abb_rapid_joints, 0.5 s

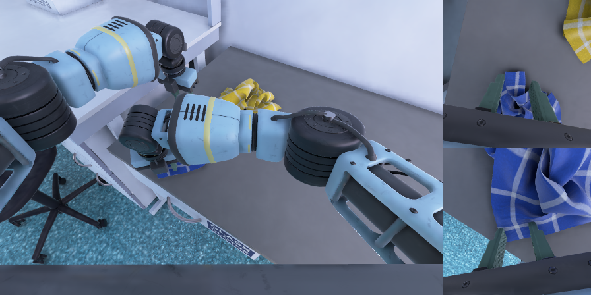R joints 105 -13 -94 69 68 -80 69, 477 158 772, 15 5 -99, 26 -97 0, 36. L joints 115 9 -96 41 91 -74 8, 705 122 826, 14 -6 -99, -42 -91 -1, 39. Torso joints 369. Base. Head 0 54. Camera 200 0 1260, 58 0 -81, 0 -100 0
T_ROB_R: MoveAbsJ [104.9,-12.6,-94.2,69.0,68.1,-80.5,69.1], vmax, fine, tool0;
T_ROB_R: g_MoveTo 36.0;
T_ROB_L: MoveAbsJ [115.4,8.7,-96.1,41.2,90.6,-73.7,8.2], vmax, fine, tool0;
T_ROB_L: g_MoveTo 39.0;
Set_torso [368.9];
Set_base [0.0,0.0,0.0];
Set_head [-0.1,54.5];

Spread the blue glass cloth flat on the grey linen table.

T_ROB_R: MoveAbsJ [104.6,-12.6,-94.3,68.8,67.8,-80.2,69.0], vmax, fine, tool0;
T_ROB_L: MoveAbsJ [115.4,8.7,-96.1,41.1,90.6,-73.7,8.1], vmax, fine, tool0;
Set_base [0.0,-0.2,0.0];
